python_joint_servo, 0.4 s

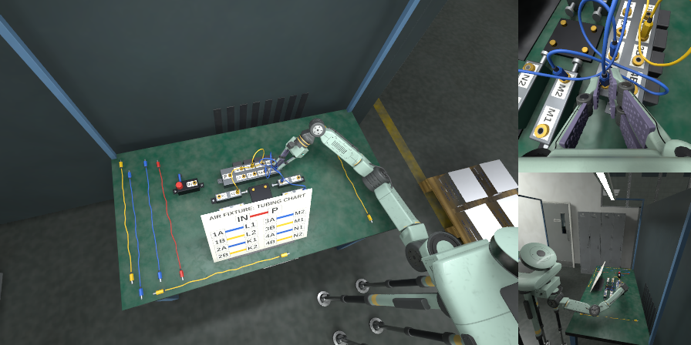R joints 4 75 -54 62 97 -88 129, 779 395 71, -23 67 -70, 96 28 -5, 12. Torso joints 597. Base. Camera 277 730 1189, 39 -19 -90, -27 -96 8
arm.servo_j([0.072, 1.316, -0.948, 1.081, 1.697, -1.533, 2.244])
arm.gripper.move(0.012)
torso.move(0.597)
base.move(0.000, 0.000, 0.000)

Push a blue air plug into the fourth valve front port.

arm.servo_j([0.071, 1.321, -0.947, 1.077, 1.698, -1.538, 2.244])
arm.gripper.move(0.024)
